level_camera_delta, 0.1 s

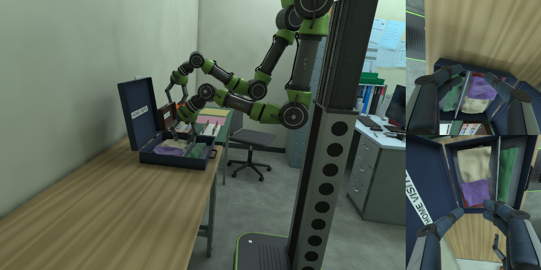R -131 246 1299, -15 99 -5, 97 14 -19, 34, tips 0 -26 145, 12 25 147, -12 25 147. L -72 369 1060, -14 99 8, -99 -14 -1, 38, tips 0 28 145, 12 -27 147, -12 -27 146. Base. Camera 1356, 1 31 95, 100 -5 0

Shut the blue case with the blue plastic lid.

R474458501503501499501t500500500i500500499m500501499 L512496473499495500500t500500500i500499499m500500500 B500500500
